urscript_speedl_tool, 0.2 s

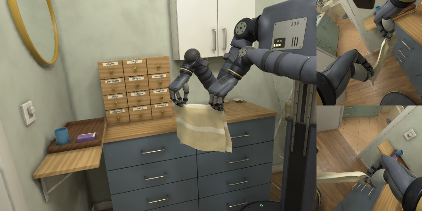R 88 231 872, 7 99 8, -84 10 -53, 3, tips 14 30 125, 17 47 124, 3 48 126, -12 47 121, -28 49 109. L 221 228 787, 0 95 30, 96 -9 27, 2, tips 14 -32 125, 17 -50 125, 4 -48 124, -12 -47 121, -28 -48 109. Base. Camera 419, -2 25 97, 100 9 0

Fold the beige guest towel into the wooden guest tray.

speedl(in_tool([0.000, 0.000, 0.000, 0.00, 0.00, 0.00]), a=5) # right
rq_move(255) # right
set_thumb([0.000, 0.000, 0.000]) # right
set_index([0.000, 0.000, 0.000]) # right
set_middle([0.000, 0.000, 0.000]) # right
set_ring([0.000, 0.000, 0.000]) # right
set_little([0.000, 0.000, 0.000]) # right
speedl(in_tool([0.003, 0.000, 0.001, 0.00, 0.00, 0.00]), a=5) # left
rq_move(255) # left
set_thumb([0.000, 0.000, 0.000]) # left
set_index([0.000, 0.000, 0.000]) # left
set_middle([0.000, 0.000, 0.000]) # left
set_ring([0.000, 0.000, 0.000]) # left
set_little([0.000, 0.000, 0.000]) # left
set_base([0.000, 0.000, 0.34])
